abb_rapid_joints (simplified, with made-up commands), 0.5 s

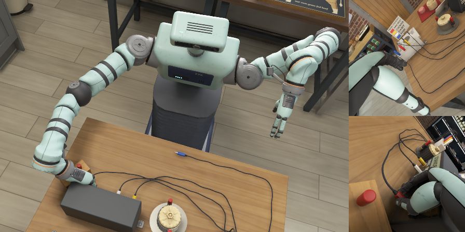R joints 97 53 -48 44 146 -112 -38, 689 -254 45, 1 0 -100, 3 100 0, 6, tips 15 29 103, 22 49 106, 6 48 106. L joints 65 140 -8 120 151 -83 58, 416 310 275, 0 0 -100, -100 0 0, 81, tips 13 10 103, 18 -89 104, 3 -90 105. Torso joints 81. Base. Camera 1040 31 1110, -56 -4 -83, -21 97 9
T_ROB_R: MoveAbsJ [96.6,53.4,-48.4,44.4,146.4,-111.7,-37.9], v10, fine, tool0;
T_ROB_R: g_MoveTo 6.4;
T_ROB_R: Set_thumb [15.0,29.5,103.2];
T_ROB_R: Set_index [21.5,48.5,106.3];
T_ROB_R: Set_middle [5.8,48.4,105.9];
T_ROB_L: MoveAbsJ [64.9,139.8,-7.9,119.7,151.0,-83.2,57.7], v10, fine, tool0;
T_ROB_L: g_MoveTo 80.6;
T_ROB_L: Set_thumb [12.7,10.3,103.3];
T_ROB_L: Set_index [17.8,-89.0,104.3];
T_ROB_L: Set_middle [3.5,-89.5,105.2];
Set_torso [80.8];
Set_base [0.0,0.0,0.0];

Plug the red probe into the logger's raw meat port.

T_ROB_R: MoveAbsJ [96.2,54.1,-48.4,46.3,146.4,-111.2,-36.2], v20, fine, tool0;
T_ROB_R: g_MoveTo 0.0;
T_ROB_R: Set_thumb [19.8,67.8,77.5];
T_ROB_R: Set_index [14.3,23.8,93.4];
T_ROB_R: Set_middle [3.4,25.9,91.6];
T_ROB_L: MoveAbsJ [65.0,139.9,-8.0,119.7,151.1,-83.2,57.7], v10, fine, tool0;
Set_base [0.2,0.0,0.0];
